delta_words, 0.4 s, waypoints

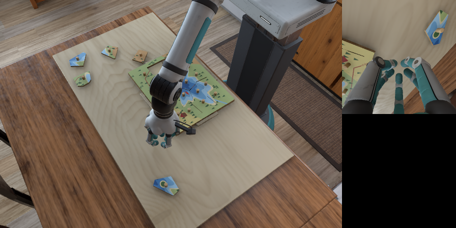R -46 825 421, -10 99 -9, -99 -11 -13, 24, tips 0 -20 147, 19 -6 147, 11 16 146, -12 16 146, -19 -6 147. Base. Camera 907, -1 85 53, 100 1 0

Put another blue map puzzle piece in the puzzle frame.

R right 15 down 15 near 118 tipnear 3 ccw 13 tipleft 2t500500500i500500500m500500500r500500500l500500500 B500500500
